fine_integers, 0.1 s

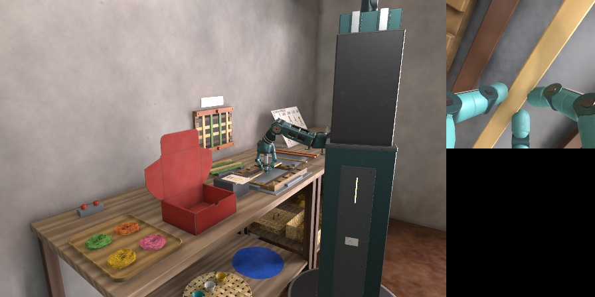R 102 415 39, 2 -1 -100, -28 -96 0, 21, tips 0 -23 153, 14 8 150, -14 8 149. Base. Camera -1279 55 492, 89 39 -23, 39 -92 -3
10153,41487,3888,31035,-4479,328,2061,0,-2345,15287,1407,812,14951,-1396,806,14945,0,0,0

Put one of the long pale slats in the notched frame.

9933,41547,3683,31038,-4475,325,613,0,-1278,14862,874,509,14683,-860,500,14672,5,0,1
